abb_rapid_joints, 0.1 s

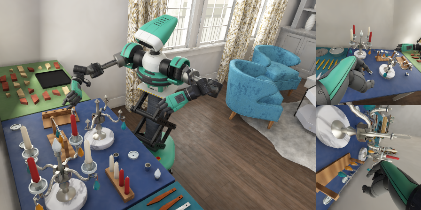R joints 77 28 -46 80 54 -58 -62, 731 -106 225, 79 -19 -59, 18 98 -8, 15, tips 14 26 124, 15 68 126, 6 43 74, -10 41 66, -21 39 59. L joints 104 71 -67 70 125 -81 8, 551 370 342, -13 -68 -72, -98 19 0, 14, tips 15 -26 124, 16 -68 126, 6 -43 74, -10 -40 66, -21 -39 59. Torso joints 201. Base. Camera 1327 809 891, -73 -43 -52, -55 83 9
T_ROB_R: MoveAbsJ [77.1,27.6,-46.4,80.5,54.1,-57.6,-62.1], vmax, fine, tool0;
T_ROB_R: g_MoveTo 15.1;
T_ROB_R: Set_thumb [14.4,25.5,124.2];
T_ROB_R: Set_index [15.0,67.8,125.6];
T_ROB_R: Set_middle [6.1,43.5,74.4];
T_ROB_R: Set_ring [-9.9,40.7,65.8];
T_ROB_R: Set_little [-21.3,39.3,59.3];
T_ROB_L: MoveAbsJ [104.2,71.2,-67.2,69.8,125.5,-80.7,8.2], vmax, fine, tool0;
T_ROB_L: g_MoveTo 14.3;
T_ROB_L: Set_thumb [14.8,-26.2,124.1];
T_ROB_L: Set_index [15.6,-67.7,125.7];
T_ROB_L: Set_middle [6.5,-43.4,73.9];
T_ROB_L: Set_ring [-9.9,-40.2,66.1];
T_ROB_L: Set_little [-21.5,-39.1,59.3];
Set_torso [201.5];
Set_base [0.0,0.0,0.0];

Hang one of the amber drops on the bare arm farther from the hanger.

T_ROB_R: MoveAbsJ [72.0,22.6,-49.9,77.3,38.7,-46.2,-55.0], vmax, fine, tool0;
T_ROB_R: g_MoveTo 14.7;
T_ROB_R: Set_thumb [14.6,25.4,124.2];
T_ROB_R: Set_index [14.9,67.8,125.6];
T_ROB_R: Set_middle [5.8,43.9,74.1];
T_ROB_R: Set_little [-21.0,39.5,59.3];
T_ROB_L: g_MoveTo 14.9;
T_ROB_L: Set_thumb [15.0,-25.9,124.2];
T_ROB_L: Set_index [15.5,-67.5,125.6];
T_ROB_L: Set_middle [5.7,-43.6,73.8];
T_ROB_L: Set_ring [-9.9,-40.2,66.2];
T_ROB_L: Set_little [-21.3,-39.1,59.3];
Set_base [0.0,0.2,0.0];
